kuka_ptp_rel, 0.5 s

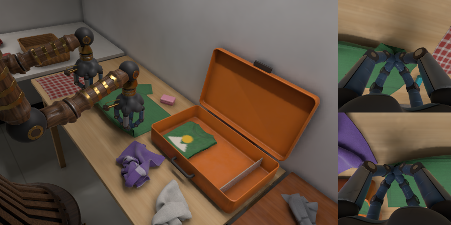R joints -7 5 -5 95 0 -100 -34, 563 -138 56, -1 0 -100, 69 72 -1, 4, tips 0 -14 175, 9 -1 172, 0 10 173, -11 2 173. L joints 59 -3 -69 108 -4 -107 -23, 512 147 102, 0 1 -100, -85 53 1, 5, tips 0 14 174, 9 1 172, 0 -11 173, -10 1 173. Torso joints 535. Base. Camera 101 -931 850, 52 59 -61, 79 -61 8

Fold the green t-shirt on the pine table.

R: PTP_REL {A1 0.16, A2 5.62, A3 0.37, A4 -7.47, A5 1.42, A6 -2.75, A7 0.14}
R: GRIP(0.0)
L: PTP_REL {A1 -7.79, A2 14.57, A3 -2.02, A4 -6.47, A5 14.13, A6 1.70, A7 2.30}
L: GRIP(0.0)
